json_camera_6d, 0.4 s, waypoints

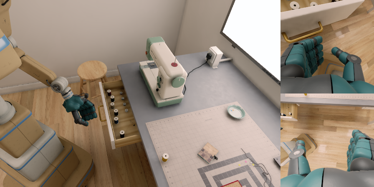R -197 375 357, 29 48 83, 36 75 -56, 156, tips 0 -96 181, 43 93 184, 14 93 184, -14 93 184, -43 93 184. L -328 160 1109, 45 79 42, -12 52 -85, 29, tips 0 29 180, 43 -26 183, 14 -26 183, -14 -26 183, -43 -26 183. Camera 1631, 4 -67 -74
{"right": {"position": [-0.197, 0.375, 0.357], "rotation": [0.886, -0.460, -0.049, 0.357, 0.748, -0.559], "gripper": 0.156, "thumb": [0.000, -0.096, 0.181], "index": [0.043, 0.093, 0.184], "middle": [0.014, 0.093, 0.184], "ring": [-0.014, 0.093, 0.184], "little": [-0.043, 0.093, 0.184]}, "left": {"position": [-0.328, 0.160, 1.109], "rotation": [0.885, -0.329, -0.331, -0.124, 0.518, -0.847], "gripper": 0.029, "thumb": [0.000, 0.029, 0.180], "index": [0.043, -0.026, 0.183], "middle": [0.014, -0.026, 0.183], "ring": [-0.014, -0.026, 0.183], "little": [-0.043, -0.026, 0.183]}}

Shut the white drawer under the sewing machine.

{"right": {"position": [-0.197, 0.375, 0.357], "rotation": [0.886, -0.460, -0.049, 0.357, 0.748, -0.560], "gripper": 0.156, "thumb": [0.000, -0.096, 0.181], "index": [0.043, 0.093, 0.184], "middle": [0.014, 0.093, 0.184], "ring": [-0.014, 0.093, 0.184], "little": [-0.043, 0.093, 0.184]}, "left": {"position": [-0.336, 0.176, 1.128], "rotation": [0.885, -0.335, -0.324, -0.110, 0.526, -0.844], "gripper": 0.029, "thumb": [0.000, 0.029, 0.180], "index": [0.043, -0.026, 0.183], "middle": [0.014, -0.026, 0.183], "ring": [-0.014, -0.026, 0.183], "little": [-0.043, -0.027, 0.184]}}
